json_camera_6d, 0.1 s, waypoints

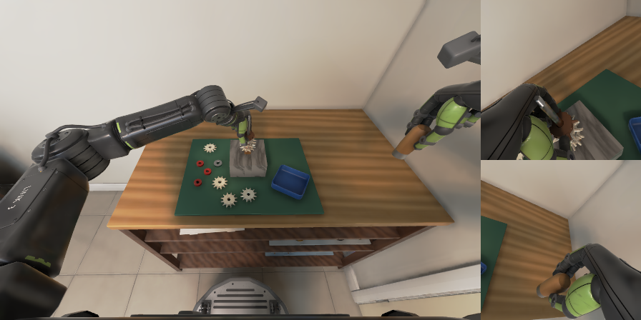R 358 -45 357, -1 66 75, 40 -69 60, 20, tips 14 28 124, 24 65 126, 6 61 124, -10 43 56, -22 42 51. L 27 -78 599, 27 65 71, -20 76 -62, 23, tips 16 -20 107, 17 -72 108, 6 -44 69, -10 -40 62, -21 -40 56. Base. Head 0 49. Camera 1349, 0 -66 -75
{"right": {"position": [0.358, -0.045, 0.357], "rotation": [-0.915, -0.310, 0.260, 0.404, -0.688, 0.603], "gripper": 0.020, "thumb": [0.014, 0.028, 0.124], "index": [0.024, 0.065, 0.126], "middle": [0.006, 0.061, 0.124], "ring": [-0.010, 0.043, 0.056], "little": [-0.022, 0.042, 0.051]}, "left": {"position": [0.027, -0.078, 0.599], "rotation": [0.941, -0.024, -0.339, -0.204, 0.758, -0.620], "gripper": 0.023, "thumb": [0.016, -0.020, 0.107], "index": [0.017, -0.072, 0.108], "middle": [0.006, -0.044, 0.069], "ring": [-0.010, -0.040, 0.062], "little": [-0.021, -0.040, 0.056]}, "base": [0.000, 0.000, 0.000], "head": [-0.002, 0.849]}

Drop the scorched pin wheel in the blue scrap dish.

{"right": {"position": [0.358, -0.045, 0.357], "rotation": [-0.909, -0.319, 0.268, 0.416, -0.684, 0.599], "gripper": 0.005, "thumb": [0.018, 0.050, 0.117], "index": [0.022, 0.049, 0.120], "middle": [0.005, 0.054, 0.121], "ring": [-0.010, 0.043, 0.056], "little": [-0.022, 0.042, 0.050]}, "left": {"position": [0.027, -0.100, 0.574], "rotation": [0.958, 0.026, -0.285, -0.206, 0.755, -0.623], "gripper": 0.008, "thumb": [0.016, -0.026, 0.106], "index": [0.019, -0.063, 0.105], "middle": [0.006, -0.044, 0.064], "ring": [-0.010, -0.041, 0.057], "little": [-0.021, -0.040, 0.053]}, "base": [0.000, 0.000, 0.000], "head": [0.016, 0.834]}
